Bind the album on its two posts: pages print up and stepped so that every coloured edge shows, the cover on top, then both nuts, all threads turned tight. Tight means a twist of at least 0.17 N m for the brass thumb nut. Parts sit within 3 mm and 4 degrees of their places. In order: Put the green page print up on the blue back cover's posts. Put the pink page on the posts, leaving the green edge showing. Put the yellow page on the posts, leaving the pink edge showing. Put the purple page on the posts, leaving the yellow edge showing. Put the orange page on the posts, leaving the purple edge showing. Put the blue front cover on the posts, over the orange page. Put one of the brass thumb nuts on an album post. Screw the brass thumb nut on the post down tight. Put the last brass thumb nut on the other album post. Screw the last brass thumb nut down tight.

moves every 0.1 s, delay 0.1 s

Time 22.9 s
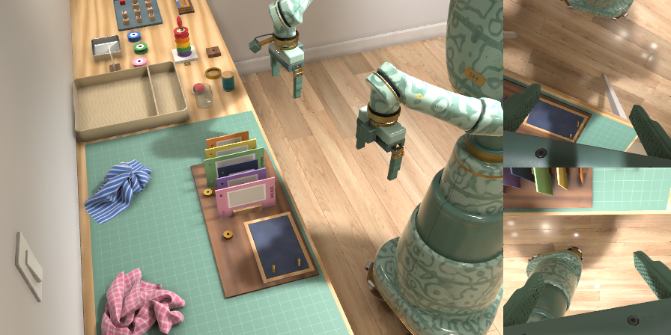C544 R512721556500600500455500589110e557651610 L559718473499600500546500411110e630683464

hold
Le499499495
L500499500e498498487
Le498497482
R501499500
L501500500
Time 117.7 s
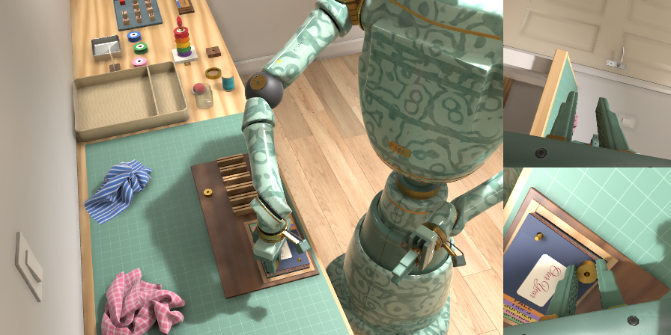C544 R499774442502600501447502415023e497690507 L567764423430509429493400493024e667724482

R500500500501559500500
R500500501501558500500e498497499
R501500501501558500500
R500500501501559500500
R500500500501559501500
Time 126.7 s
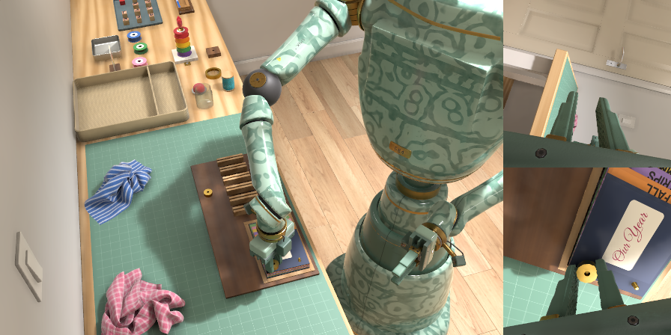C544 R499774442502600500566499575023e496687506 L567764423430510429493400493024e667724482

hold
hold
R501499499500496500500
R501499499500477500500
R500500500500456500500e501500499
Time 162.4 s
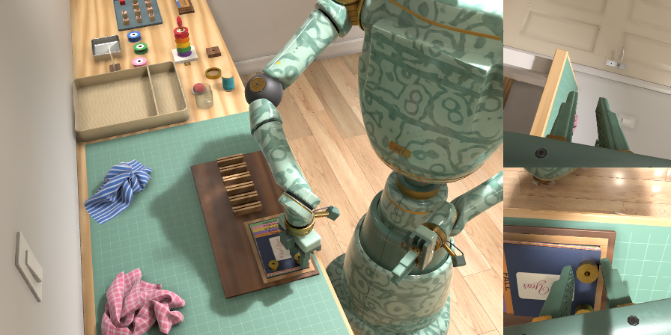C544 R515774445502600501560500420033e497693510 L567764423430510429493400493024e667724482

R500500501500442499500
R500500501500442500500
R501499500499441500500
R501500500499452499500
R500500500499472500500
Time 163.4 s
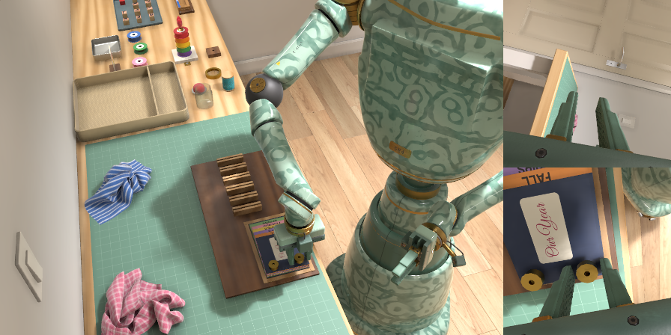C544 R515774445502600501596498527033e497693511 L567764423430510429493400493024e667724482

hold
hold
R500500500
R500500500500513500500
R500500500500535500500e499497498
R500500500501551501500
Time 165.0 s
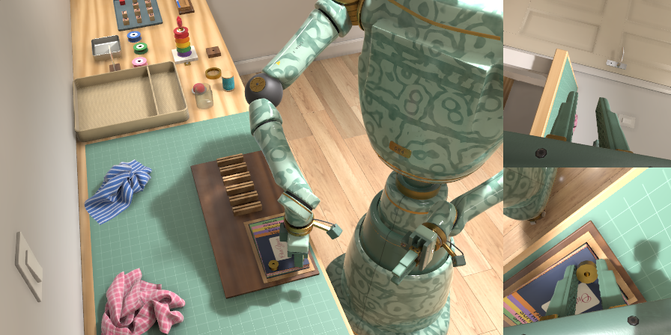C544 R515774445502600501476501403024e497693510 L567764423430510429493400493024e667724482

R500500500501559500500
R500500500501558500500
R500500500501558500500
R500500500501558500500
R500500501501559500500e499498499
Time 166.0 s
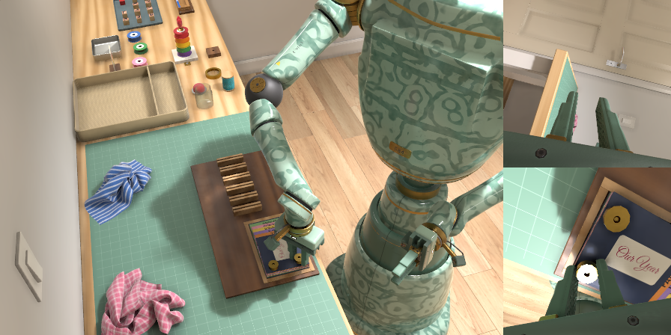C544 R515774445502600501428501569024e497693510 L567764423430510429493400493024e667724482

R500500501501558501500
R500500501500558501490
R500500501501559501500e499498499
R500500501501546500500
R500500500501524500500
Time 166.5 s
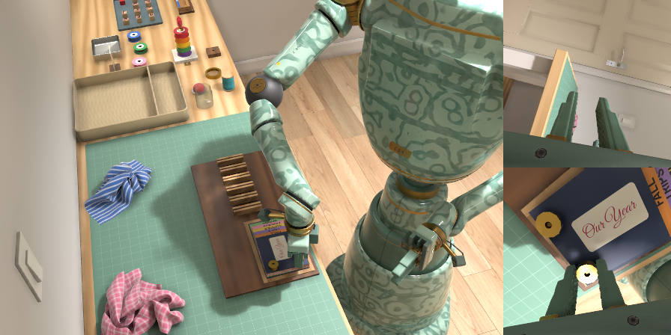C544 R515774445502600501524499597024e497693510 L567764423430510429493400493024e667724482

hold
hold
hold
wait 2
R500500501500500500510
hold
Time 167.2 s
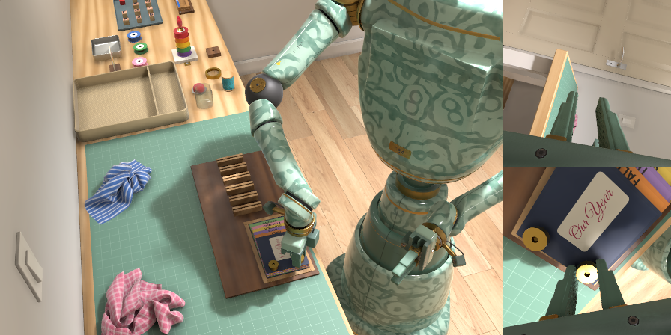C544 R515774445502600501544498590024e497693510 L567764423430510429493400493024e667725482

hold
R501499500
R501499500500487500500
R500499500500465500500
R500500500499448500500
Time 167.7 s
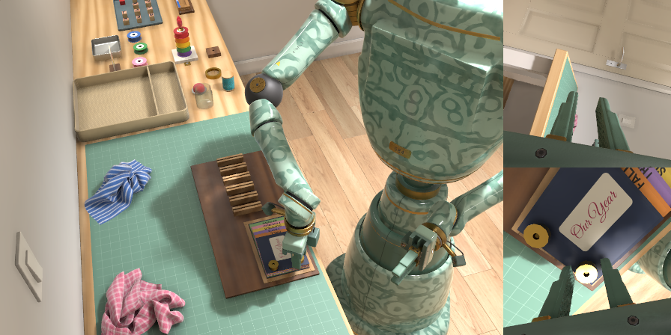C544 R515774446502600501532498595034e497693510 L567764423430510429493400493024e667725482

R500500500499443499500
R500500500499442499500
R500499500500441500500
R500499500500441500500
R500499500499442500500e500497499
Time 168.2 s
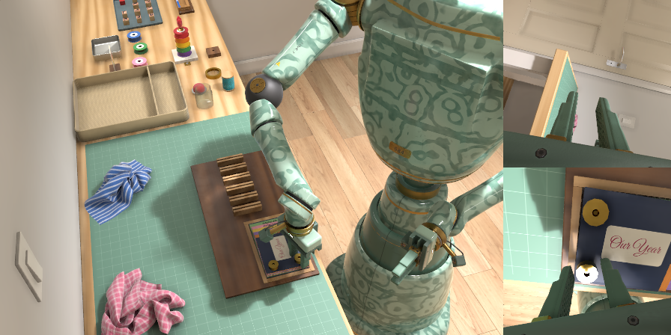C544 R515774446502600501435500576034e497694511 L567764423430510429493400493024e667725482

R500500500499442499500
R500500501499441499500
R501500500500441500500
R500499500499442500500
R500499500499442500500
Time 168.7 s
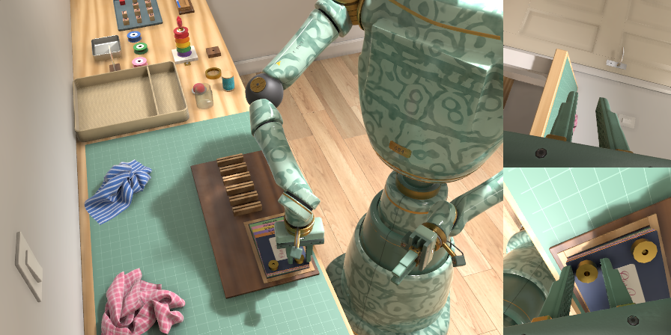C544 R515774445502600501402502482034e497693510 L567764423430509429493400493024e667724482

R500500501499442499500
R500500500500441500500
R500500500500441500500
R501499500499441500500e498497499
R501499500499442499500
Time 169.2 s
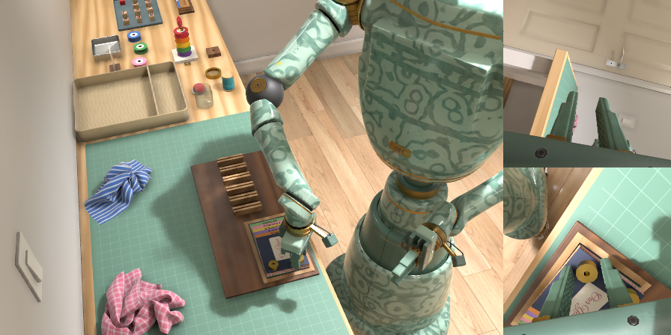C544 R515774446502600502466502406034e497693510 L567764423430510429493400493024e667724482

R500499500499442499500
R500499500499442499500
R500500501499442500500
R500500500499442500500
R500500500499441500500
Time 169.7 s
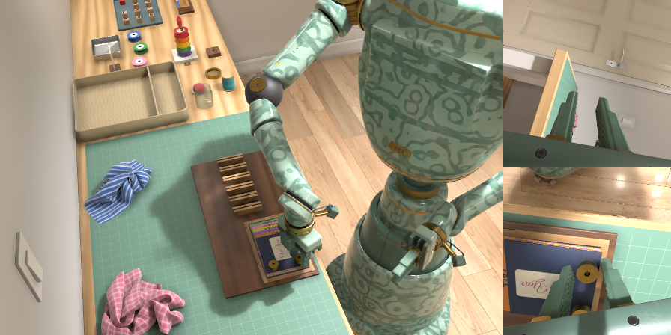C544 R515774446502600501564500423034e497693510 L567764423430510429493400493024e667724482

R500499500499441500500
R500499501499441500500
R500500500500442499500
R500500500500453499500
R500500500500472500500
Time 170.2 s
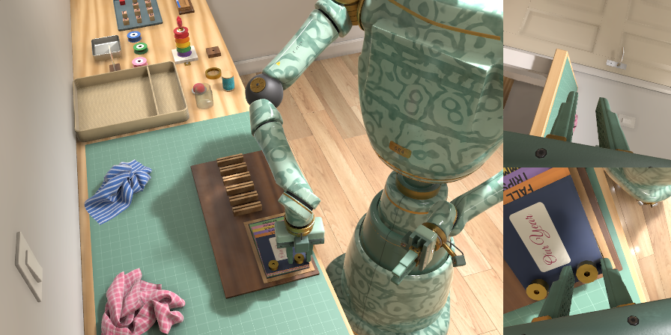C544 R515774445502600501599498516034e497693510 L567764423430510429493400493024e667724482

R500499500499488500500
hold
hold
R500500501
R500500501500500500482
hold
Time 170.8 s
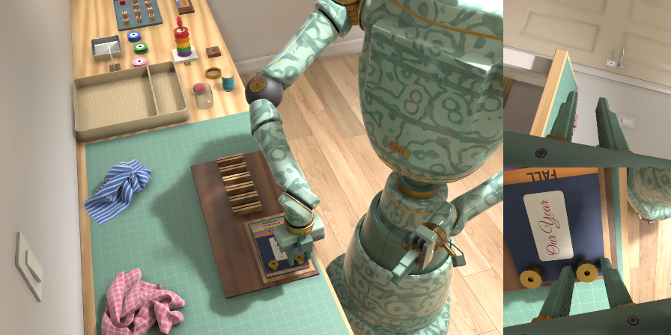C544 R515774445502600501594498533034e497693511 L567764423430510429493400493024e667724482

R500500500
hold
R500500500501513500500e500497497
R500500500501535500500
R500500500501551501500
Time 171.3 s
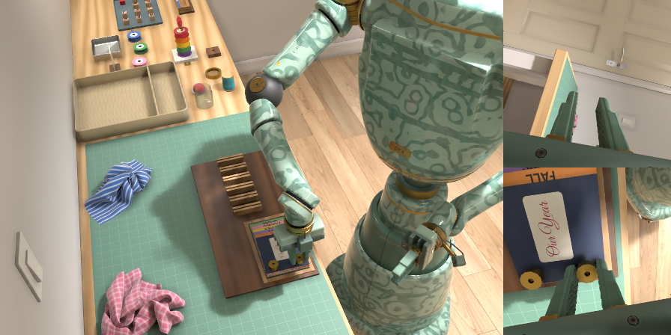C544 R515774446502600501596498527024e497693510 L567764423430509429493400493024e667724482

R500500500501557501500
R500500500501559501500
R500500500500559501500
R500500500500558501500
R500500500501558500500e499498499
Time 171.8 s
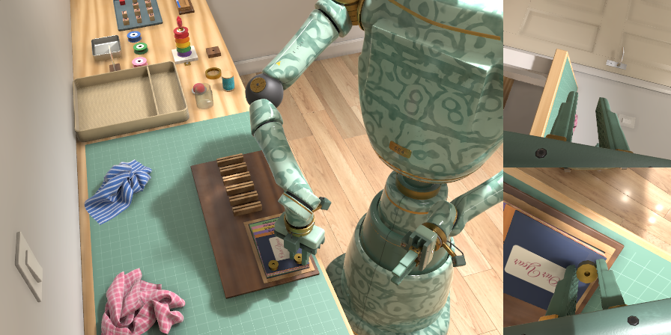C544 R515774446502600501576499435024e497693510 L567764423430510429493400493024e667724482

R500500500501559500500
R500500500501559501500
R500500501501558501500
R500500501501558500500
R500500501501559500500
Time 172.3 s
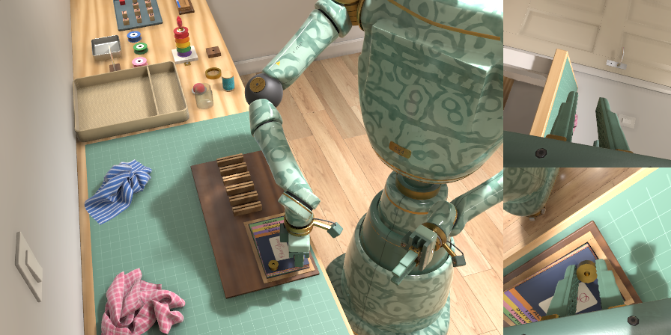C544 R515774445502600501482501402023e497693510 L567764423430510429493400493024e667724482

R500500501501559501500
R500500501502558500500
R500500501502558500500e500497497
R500500500501559500500
R500500500501559500500
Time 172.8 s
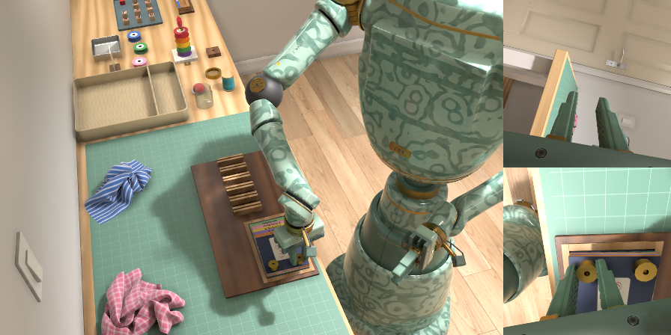C544 R515774445502600501406502467023e497693510 L567764423430510429493400493024e667724482

R500500500501558500500
R500500501501558500500
R500500501501559501500
R500500501501559501500
R500500501501558500500
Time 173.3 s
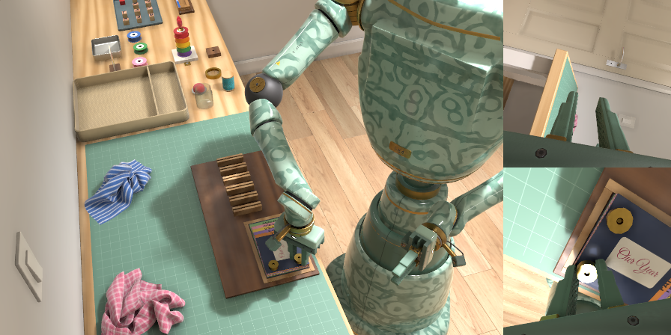C544 R515774445502600501424501565023e497693511 L567764423430510429493400493024e667724482

R500500500501558500500
R500500500501558500500e500498498
R500500500501559501500
R500500501501546500500
R500500501501524500500
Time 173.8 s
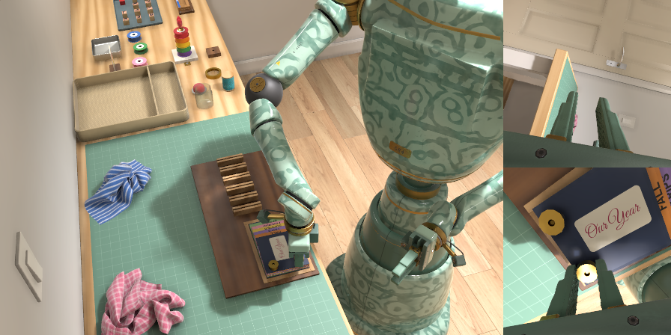C544 R515774445502600500518499598023e497693511 L567764423430509429493400493024e667724482

hold
hold
hold
R500500500501500500511
hold
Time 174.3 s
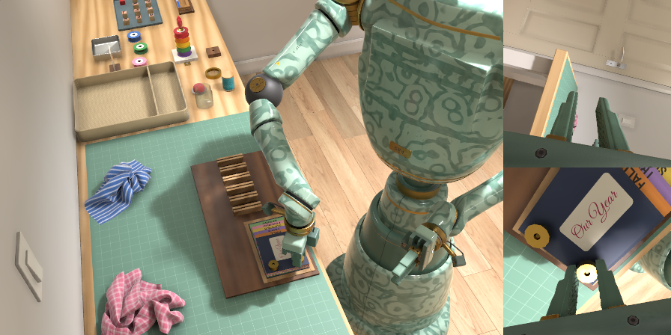C544 R515774445502600500539499592022e497693511 L567764423430510429493400493024e667724482

hold
hold
R501499500500487500500
R501499500499465500500
R501500500499448499500
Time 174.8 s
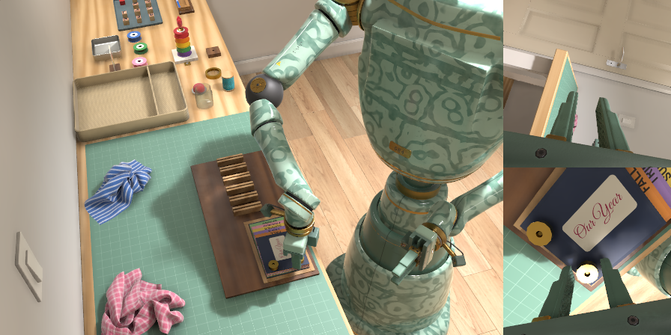C544 R515774445502600501527498596033e497693510 L567764423430510429493400493024e667724482

R500500501499443499500
R500500501499442500500
R500500500499441500500
R500500500500441500500
R500499500500442500500e499497498
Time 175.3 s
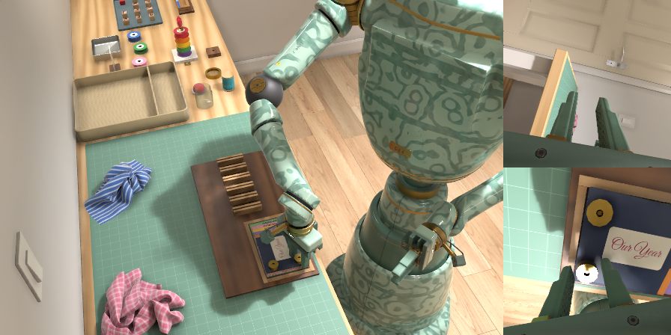C544 R515774446502600501431501573033e497694511 L567764423430510429493400493024e667724482

R500499500499442500500
R500500500499441499500
R500500500500441499500
R500499500500442500500
R500499500499442500500
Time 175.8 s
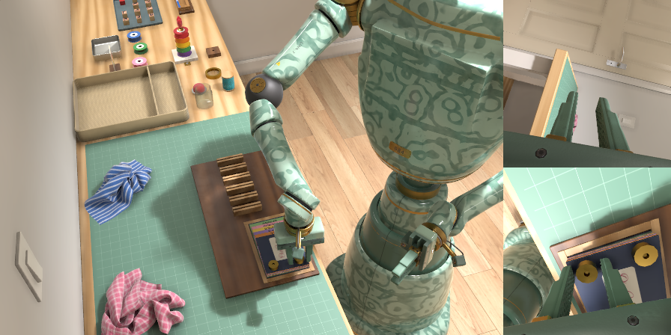C544 R515774445502600501403502477033e497693510 L567764423430510429493400493024e667724482

R500500501499442500500
R500500501499442500500
R500500500499441499500e500497498
R500500500500441499500
R500499500499442500500
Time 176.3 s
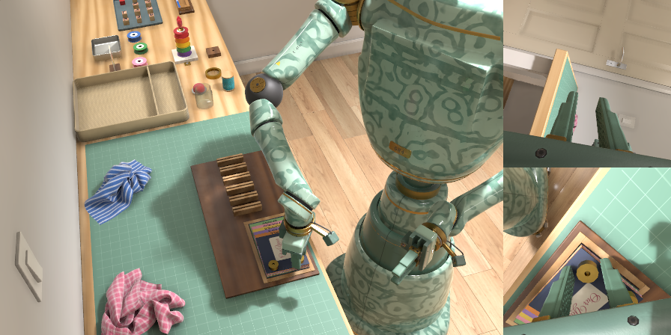C544 R514774446502600501472502404033e497693510 L567764423430509429493400493024e667724482

R501499500499442500500
R500499500499441500500
R500500500499441499500
R500500500499442499500
R500500500499442500500
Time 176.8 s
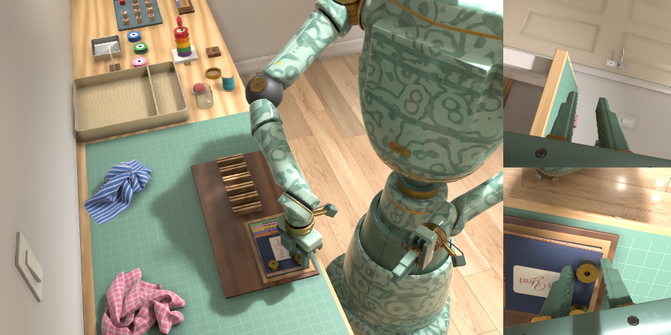C544 R515774445502600501569499427033e497693510 L567764423430509429493400493024e667724482

R501500500499442500500
R501500500500441500500
R500500501500441500500
R500499501499452499500
R500499500499472499500e498497500
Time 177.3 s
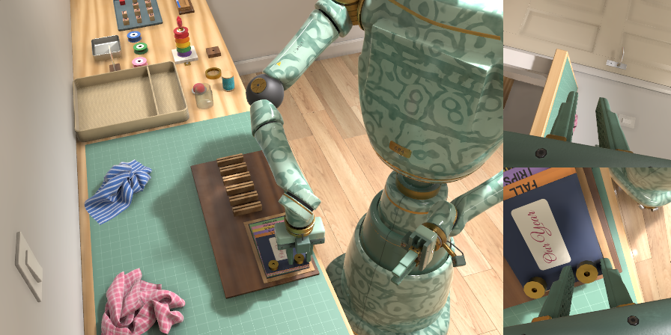C544 R515774446501600501598498522033e497693510 L567764423430510429493400493024e667724482

R500500500500489500500
R500500500500497500500
hold
R500499500500500500500
R500499500500500500479
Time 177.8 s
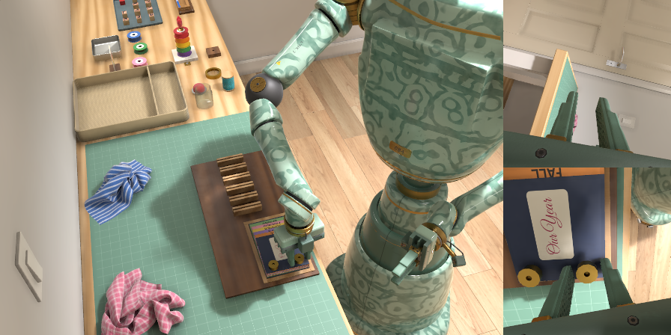C544 R515774446502600501592498538033e497693510 L567764423430510429493400493024e667724482

hold
hold
hold
R500500500500513500500
R500500500500534500500
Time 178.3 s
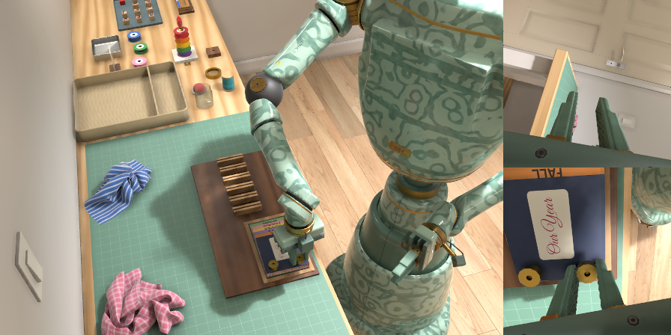C544 R515774446502600501593498537022e497693510 L567764423430510429493400493024e667724482

R500500500501550501500
R500500500501556501500
R500500500501557501500
R500500500501558501500
R500500500501558501500
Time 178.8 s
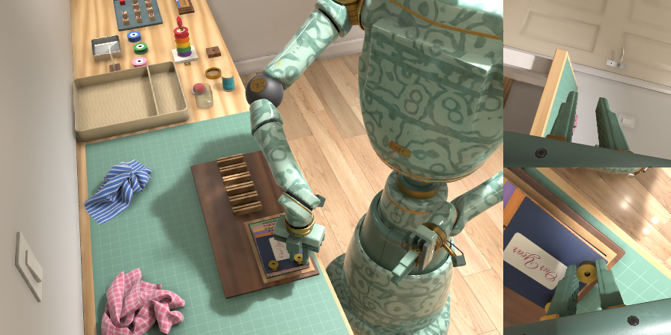C544 R515774445502600501586499450022e497693510 L567764423430510429493400493024e667724482

R500500500501557501500e499498499
R500500501501557501500
R500500501501557500500
R500500501501557500500
R500500501502557500500
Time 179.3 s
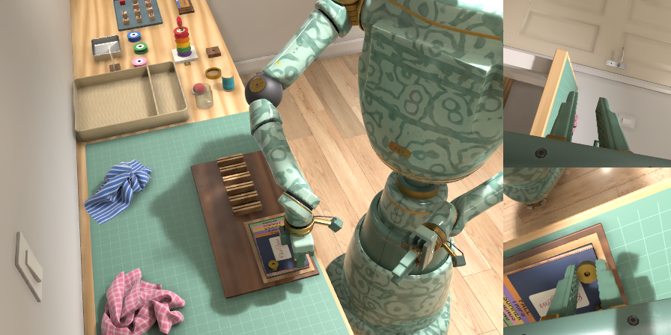C544 R515774445502600500502500400022e497693511 L567764423430510429493400493024e667724482

R500500501502558500500
R500500500502558500500e500498497
R500500500502557500500
R500500501501557500500
R500500501501557500500
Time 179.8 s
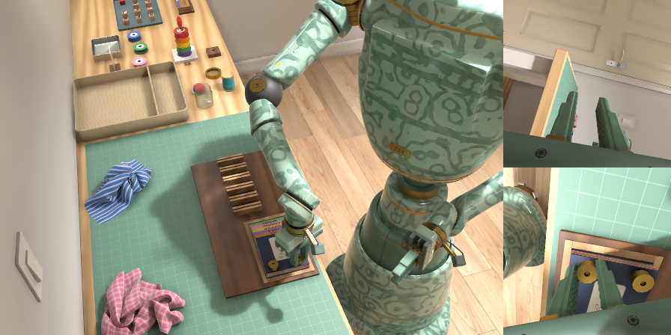C544 R515774445502600501416502447022e497693510 L567764423430510429493400493024e667725482

R500500500501557500500
R500500500501558500500
R500500500501558500500
R500500500501557500500
R500500501501557500500e501498498
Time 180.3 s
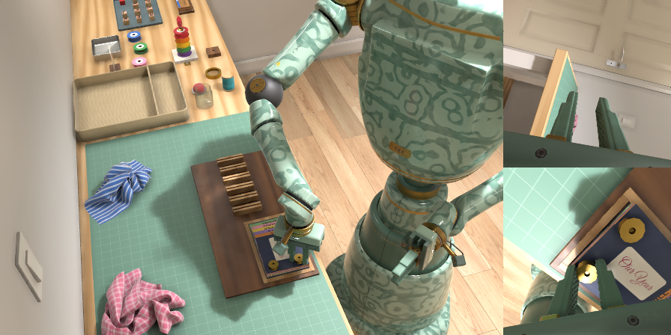C544 R514774445502600500411501545022e497694511 L567764423430510429493400493024e667725482

R501500501501545500500
R501500500501523500500
hold
hold
R501500500501515500500
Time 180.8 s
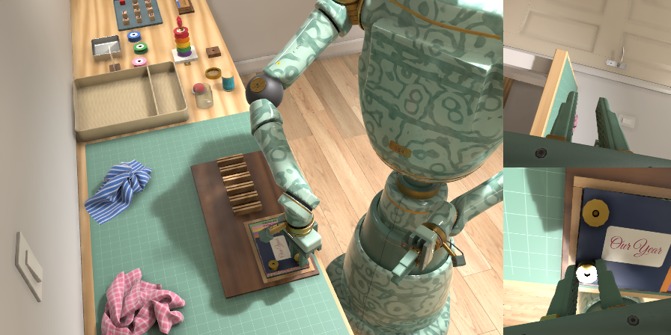C544 R514775445502600501444501583022e497693511 L567764423430509429493400493024e667724482

R500500500501529500500
R500500501501536500500
R500500501501534501500
R500500500501522501500
hold
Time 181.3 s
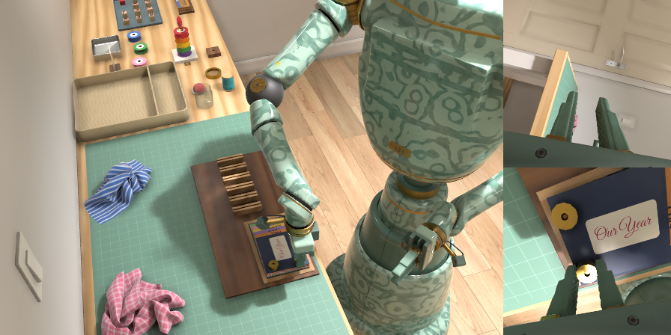C544 R515775445502600501490499600022e497693511 L567764423430510429493400493024e667724482

hold
hold
R500500500500515500500
R500500500501529500500
R500500500501536500500
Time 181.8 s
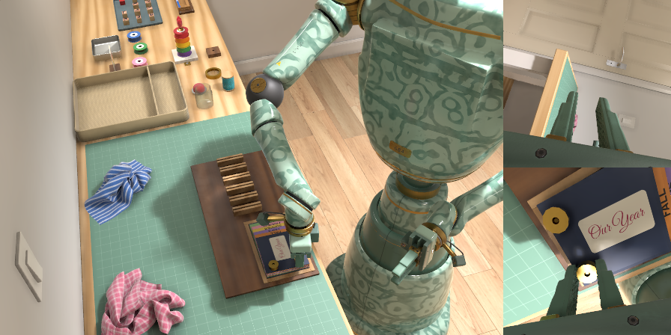C544 R515775445502600501506499600022e497694511 L567764423430510429493400493024e667724482

R501500500501534500500
R501500500500523500500
hold
hold
hold
